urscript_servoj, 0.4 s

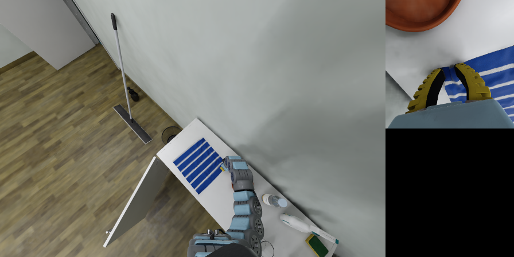R joints 27 -5 25 23 50 -26 -39, 268 -277 827, -1 1 -100, -24 97 1, 26. Torso joints 522. Base. Head -25 69. Camera 271 -24 1845, 33 -15 -93, -42 -91 0
servoj([0.4654, -0.0804, 0.4394, 0.4038, 0.8735, -0.4553, -0.6727])
rq_move(183)
set_torso([0.522])
set_base([0.000, 0.000, 0.0000])
set_head([-0.4334, 1.2000])

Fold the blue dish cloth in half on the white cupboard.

servoj([0.4628, -0.0809, 0.4380, 0.4024, 0.8715, -0.4534, -0.6748])
rq_move(206)
set_base([0.000, 0.000, -0.0001])
